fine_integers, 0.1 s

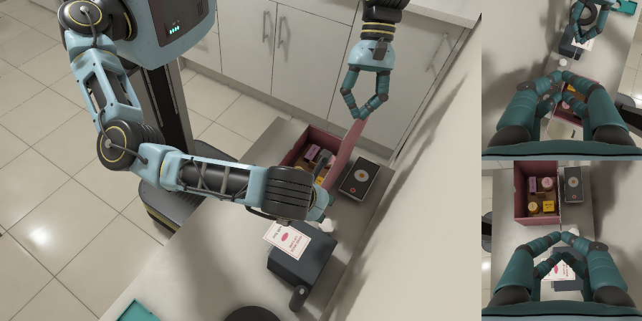R 605 -205 178, 3 55 -84, 100 -5 0, 0, tips 19 -7 130, 19 6 131, -19 6 131, -19 -6 131. L 605 -32 289, 21 -54 -81, -94 -33 -2, 0, tips 19 6 132, 19 -6 132, -19 -6 131, -19 7 131. Base. Camera 686 -554 755, -36 49 -80, 82 57 -2
60505,-20547,17822,-19464,-18513,-5824,0,1857,-736,13046,1857,557,13071,-1857,635,13084,-1857,-644,13083,60540,-3203,28888,22069,-15733,7247,0,1857,590,13172,1857,-627,13210,-1857,-628,13077,-1857,652,13082,0,0,0

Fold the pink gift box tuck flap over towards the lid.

60418,-20519,17885,-19473,-18522,-5818,0,1857,-482,12966,1857,156,12888,-1857,224,12900,-1857,-224,12904,58293,-3105,27483,22048,-16178,8362,0,1857,131,12984,1857,89,12929,-1857,-227,12909,-1857,267,12913,-10,-22,-1
